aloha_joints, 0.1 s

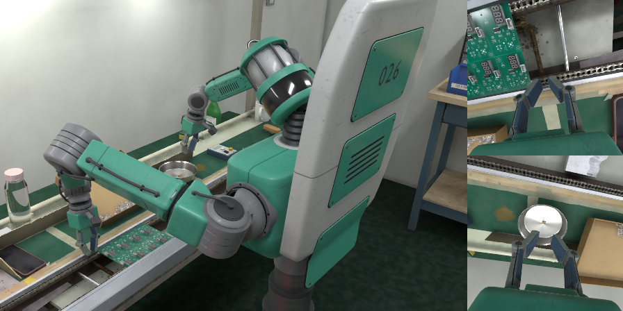R joints 120 23 37 78 -57 -52 35, 653 -271 145, 21 1 -98, -2 100 0, 24. L joints 110 20 33 82 -47 -56 36, 545 256 16, -18 -1 -98, -6 100 0, 13. Torso joints 253. Base. Camera -516 961 908, 56 -72 -42, -77 -63 6
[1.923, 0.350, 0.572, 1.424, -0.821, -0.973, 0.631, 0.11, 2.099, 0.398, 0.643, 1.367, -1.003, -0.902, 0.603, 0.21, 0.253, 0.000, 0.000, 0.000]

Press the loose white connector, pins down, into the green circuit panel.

[1.924, 0.348, 0.570, 1.425, -0.822, -0.971, 0.635, 0.08, 2.099, 0.398, 0.643, 1.367, -1.004, -0.902, 0.604, 0.21, 0.253, 0.000, 0.000, 0.000]
